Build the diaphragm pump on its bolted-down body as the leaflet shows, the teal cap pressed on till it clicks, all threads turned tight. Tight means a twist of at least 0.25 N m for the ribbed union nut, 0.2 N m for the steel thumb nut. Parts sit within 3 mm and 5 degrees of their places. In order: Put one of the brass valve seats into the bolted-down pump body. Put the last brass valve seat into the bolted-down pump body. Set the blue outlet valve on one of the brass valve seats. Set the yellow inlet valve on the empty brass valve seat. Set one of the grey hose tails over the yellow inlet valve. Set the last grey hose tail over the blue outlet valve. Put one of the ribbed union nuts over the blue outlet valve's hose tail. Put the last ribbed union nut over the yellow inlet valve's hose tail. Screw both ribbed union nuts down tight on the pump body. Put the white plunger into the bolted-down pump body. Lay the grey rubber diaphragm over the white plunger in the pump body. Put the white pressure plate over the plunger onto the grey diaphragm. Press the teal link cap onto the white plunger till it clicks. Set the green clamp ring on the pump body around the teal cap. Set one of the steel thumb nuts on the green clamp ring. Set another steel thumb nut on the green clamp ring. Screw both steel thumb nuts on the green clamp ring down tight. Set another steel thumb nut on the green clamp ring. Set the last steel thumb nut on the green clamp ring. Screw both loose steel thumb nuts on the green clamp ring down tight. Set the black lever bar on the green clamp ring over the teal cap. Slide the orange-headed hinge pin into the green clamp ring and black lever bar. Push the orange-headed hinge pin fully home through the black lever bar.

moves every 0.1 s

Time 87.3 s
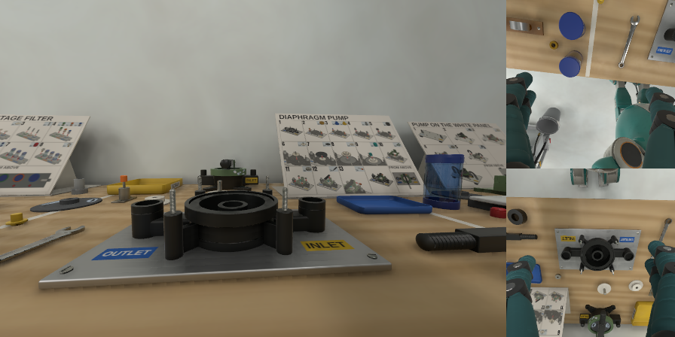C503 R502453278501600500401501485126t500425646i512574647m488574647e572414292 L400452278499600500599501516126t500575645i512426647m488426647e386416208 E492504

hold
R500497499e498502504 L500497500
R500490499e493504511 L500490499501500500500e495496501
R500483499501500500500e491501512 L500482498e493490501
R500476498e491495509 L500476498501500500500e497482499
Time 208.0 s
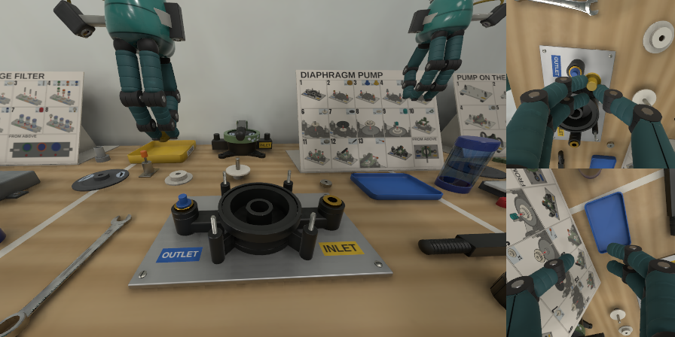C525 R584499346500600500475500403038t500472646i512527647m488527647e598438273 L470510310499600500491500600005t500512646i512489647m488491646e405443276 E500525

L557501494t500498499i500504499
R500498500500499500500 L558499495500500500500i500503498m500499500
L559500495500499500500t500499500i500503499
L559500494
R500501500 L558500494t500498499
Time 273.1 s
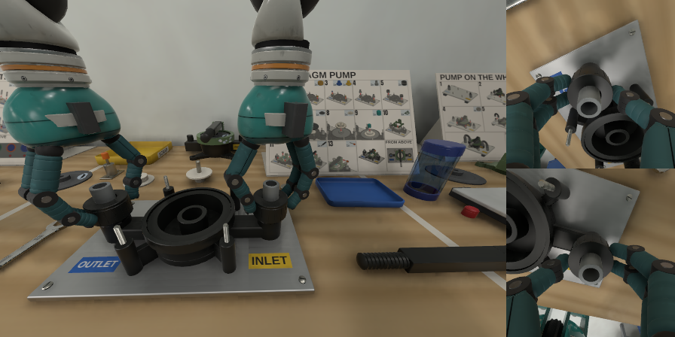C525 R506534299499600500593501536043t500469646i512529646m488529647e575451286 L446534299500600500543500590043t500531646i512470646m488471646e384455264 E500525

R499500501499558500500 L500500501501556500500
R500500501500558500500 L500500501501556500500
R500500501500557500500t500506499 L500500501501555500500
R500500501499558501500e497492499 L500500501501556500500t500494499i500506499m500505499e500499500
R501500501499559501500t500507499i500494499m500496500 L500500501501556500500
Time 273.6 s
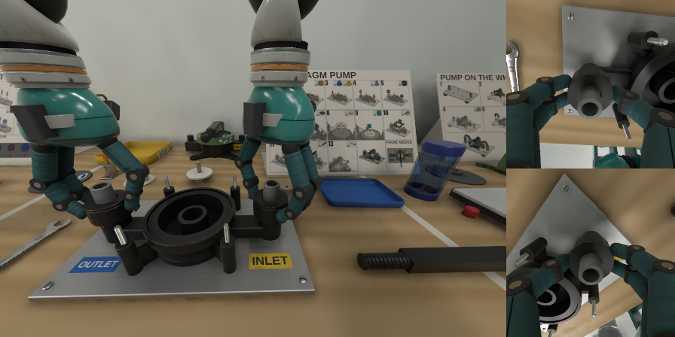C525 R506534299499600500566500425043t500469646i512530646m488529647e574447285 L446534298500600500600500497043t500531646i512471646m488471647e384455264 E500525

R501500501499558500500 L500500501501556500500i500505499
R501500501499557500500 L500500501501555500500m500504499
R501500500499558500500e497491499 L500500501501555500500e500498500
R501500500499559500500t500504499i500495499m500497499 L500500501500556500500
R501500500499557500500i500496499 L500500500500555500500
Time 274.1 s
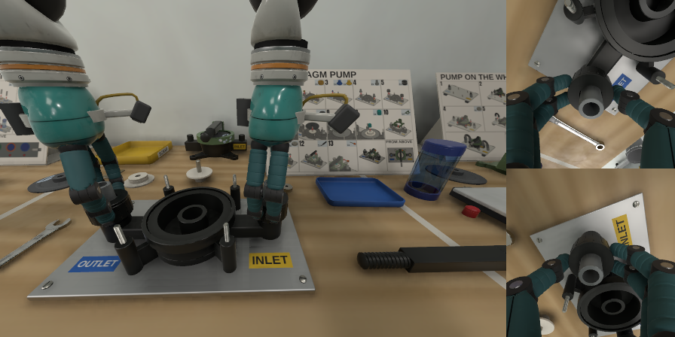C525 R507534299500600500463500407043t500469646i512530647m488529647e572443285 L446534298500600500547500412043t500531646i512471646m488472646e383455264 E500525

R501500500500558500500t500503499i500497499m500498499 L500500500501556500500
R501500499500556501500t500502500i500498500m500498500e495489497 L500500500501555500500e500499500
R501500499499546501500t500501500i500499500m500499500 L500500500501555500500
R501500499499532500500t500499500i500501500m500501500 L500500500501553500500t500495499i500504500
R500500500500517500500t500498500i500502500m500502500 L500500500500544500500t500498500i500501500m500501500
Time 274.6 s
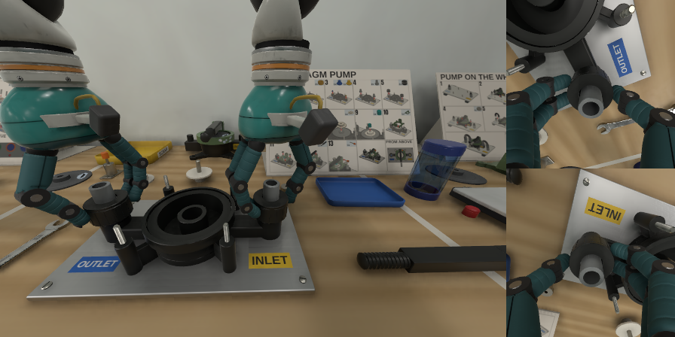C525 R507534299500600500407500464046t500468646i512531647m488531647e569439284 L446534298500600500450500414043t500531646i512470647m488471646e383456263 E500525

R500500500500506500500t500496500i500503500m500503500 L500500500500531500500t500501500i500499500m500499500
Rt500496500i500504500m500504500 L500500500500517500500t500503500i500498500m500498500
Lt500504500i500497500m500497500
Lt500505500i500496500m500496500
Lm500496500
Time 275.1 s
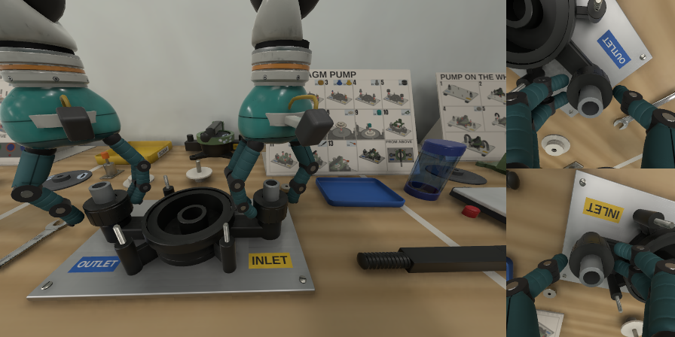C525 R507534299500600500406500467054t500464646i512535647m488535647e569439284 L446534298500600500432500427052t500536646i512467647m488468647e383457263 E500525

Lt500502500i500498500
L501500500
R500499500500497500500 L501499500500497500500
R500499500500488500500 L501499500500488500500t500499499e501496500
R500500500500477500500 L501500500500477500500
R500500501501462500500 L501500500500462500500
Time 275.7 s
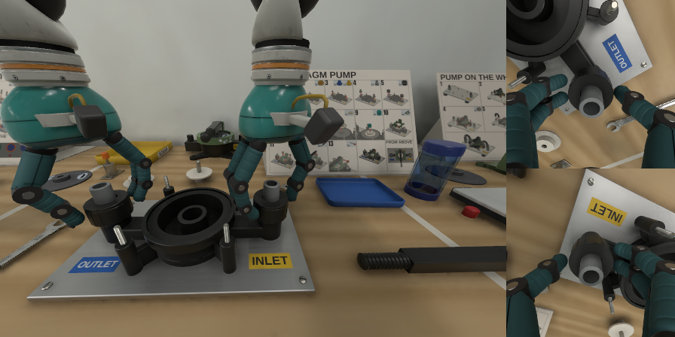C525 R507534299500600500411500454054t500464646i512535647m488535647e570440284 L446534299500600500442500418054t500536646i512466647m488466647e383456263 E500525

R500501501501451500500 L500501500499450500500
R499500500501446499500 L500500500499446500500e500498500
R499500500501445499500 L500500500500446500500
R499500500500445499500 L500500500500445500500
R500500500500446499500 L500500500499445500500
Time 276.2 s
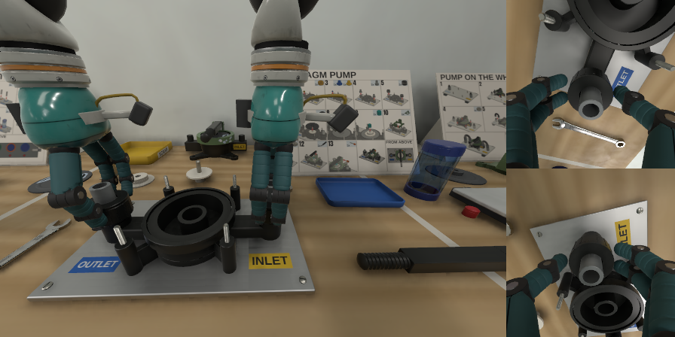C525 R507534299500600500496500400054t500464646i512535647m488535647e572444285 L446534299500600501543500410053t500536645i512466647m488466647e383456263 E500525

R500500500501445500500e503505501 L500500500499445500500e501497501
R500500500501444500500 L501500500499445500500
R499500499501445500500 L501500500500445500500
R499500499501445499500 L500500501500444500500
R500500500501445499500 L500500501499445500500e501498500
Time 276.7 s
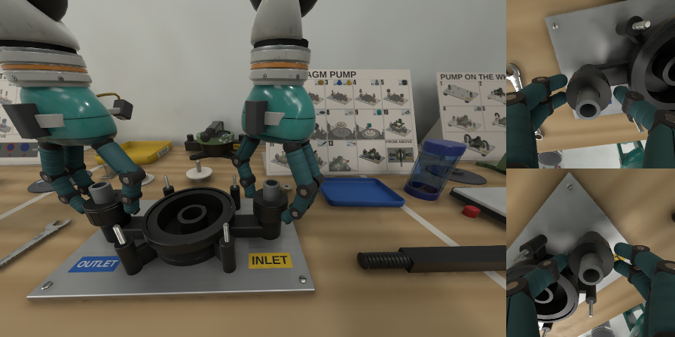C525 R506534299500600500585500447054t500464646i512535647m488535647e574448286 L446534299500600501600500492053t500536645i512466647m488466647e384455264 E500525

R500500500500445499500 L500500500499445500500
R500500500500445500500 L500499500500445500500
R500501499501445500500e502504501 L500501500499445500500
R500500499501445500500 L499500501499445500500
R500500500501445499500 L499500501500445500500e501497500
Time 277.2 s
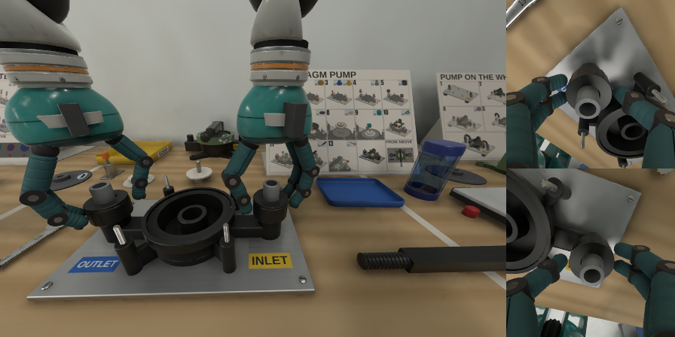C525 R506534299500600500588500547054t500464646i512535647m488535647e575451286 L446534299500600500557500582053t500536645i512466647m488466647e384455264 E500525

R501499500501446499500 L500499500500445500500
R501500500501445499500 L500499500499445500500
R501501500500445500500 L499501500499445500500
R500500500500445500500 L500501500499445500500e500497500
R500500500501445499500 L500500500499445500500
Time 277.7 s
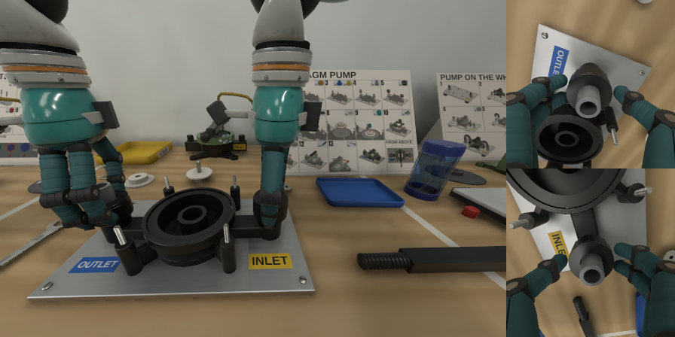C525 R507534299499600500504500600054t500464646i512535647m488535647e576454286 L446534299500600500457500590053t500536645i512466647m488466647e384454264 E500525

R500500500501445499500e500500500 L500499500500445500500
R501500500501445499500 L499500499500445500500
R501499500501447500500t500505500i500496500m500495500 L499500499499447500500t500496500i500504500m500504500
R500500500500457500500t500506500i500495500 L500500500499457500500i500505500m500505500
R500500501500469499500t500506499i500495500m500494499 L501500500500469500500t500495500i500505500
